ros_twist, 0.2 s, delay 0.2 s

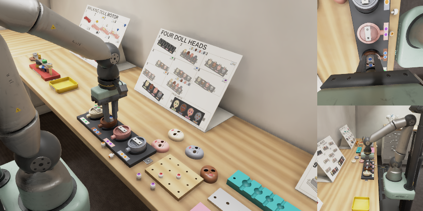R 303 47 57, 0 0 -100, -100 0 0, 21. Base. Camera -98 -594 558, 60 61 -52, 73 -68 5

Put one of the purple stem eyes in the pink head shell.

twist: {linear: {x: -0.011, y: -0.041, z: 0.082}, angular: {x: 0.00, y: 0.00, z: 0.00}}
gripper: {position: 0.021}
cmd_vel: {linear: {x: 0.000, y: 0.000}, angular: {z: 0.00}}
